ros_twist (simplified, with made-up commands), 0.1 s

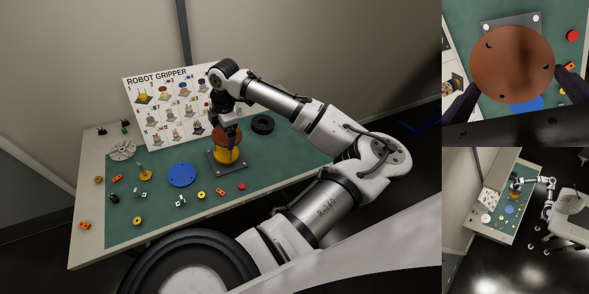R 643 -187 1006, 0 0 -100, -100 -8 -1, 108. Base. Head -21 51. Camera 241 -27 1471, 59 -22 -78, -36 -93 0

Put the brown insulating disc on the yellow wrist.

twist: {linear: {x: -0.010, y: 0.002, z: -0.040}, angular: {x: 0.00, y: 0.00, z: 0.00}}
gripper: {position: 0.098}
cmd_vel: {linear: {x: 0.000, y: 0.000}, angular: {z: 0.00}}
head: {pan: 0.00, tilt: 0.00}
